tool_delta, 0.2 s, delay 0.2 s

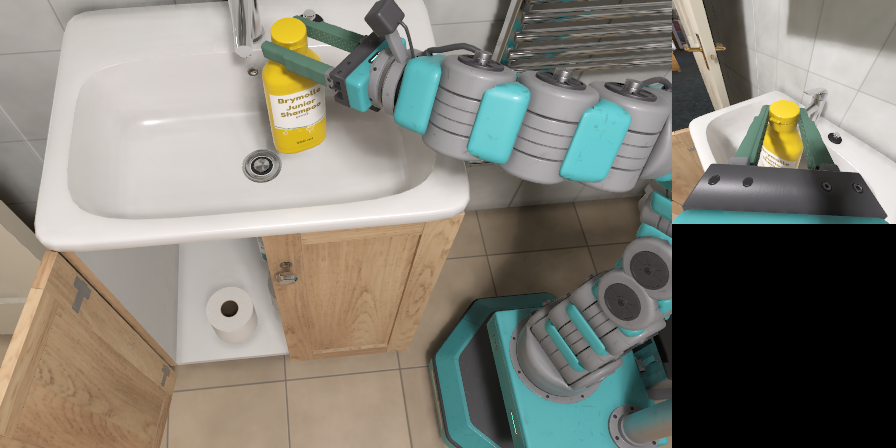R -51 491 496, -77 22 60, 62 0 79, 40. Camera 1420, 1 89 47, 100 -1 0

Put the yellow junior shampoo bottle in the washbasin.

R425542544514499497491
